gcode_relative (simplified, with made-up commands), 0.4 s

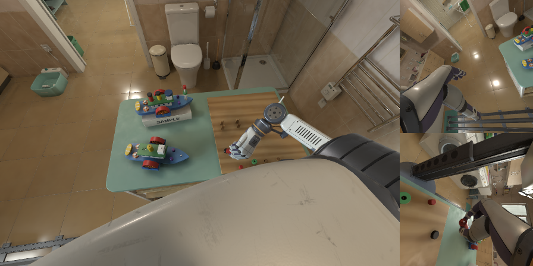R 291 -250 111, 38 44 -81, -76 65 0, 7, tips 15 29 124, 17 60 126, 6 44 66, -10 40 58, -21 41 52. L 337 506 532, 0 0 -100, -100 0 0, 96, tips 15 12 123, 21 -106 124, 4 -106 125, -13 -107 122, -28 -104 102. Base. Head -23 60. Camera 111 -26 707, 46 -19 -87, -39 -92 0

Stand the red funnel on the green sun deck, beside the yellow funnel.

T1 G91 G1 X26.1 Y49.7 Z41.6 A-9.5 B8.3 C-10.9 S0.0
T1 M100 (middle) 0.1 0.6 -2.6
T1 M100 (ring) -0.4 0.9 -1.1
T1 M100 (little) -0.2 0.6 -1.1
